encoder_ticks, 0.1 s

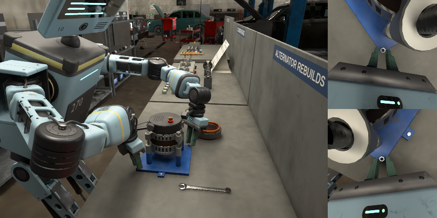R joints 107 50 -103 135 65 -72 47, 368 -160 871, 16 13 -98, 67 -74 1, 21. L joints 108 8 -99 60 102 -78 -88, 563 20 871, -15 -14 -98, -67 74 0, 21. Torso joints 436. Base. Camera 569 -885 1397, -12 92 -38, 99 12 -2
3260,2613,873,3580,2782,1227,2580,21,3274,2142,926,2733,3207,1159,1051,21,436,0,0,2048

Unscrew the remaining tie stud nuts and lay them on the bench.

3295,2635,896,3604,2835,1209,2556,21,3308,2161,925,2764,3230,1147,1078,21,436,0,0,2048
